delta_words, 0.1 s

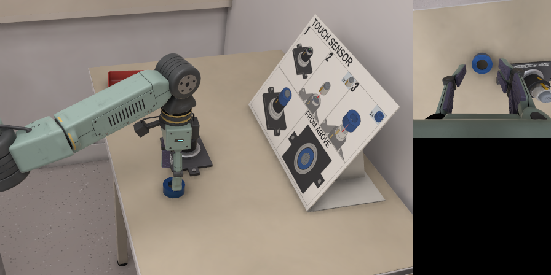R -23 818 939, 0 100 0, -20 0 98, 66. Base. Camera 874, 4 61 79, 100 -6 0

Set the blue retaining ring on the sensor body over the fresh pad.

R down 22 close 6
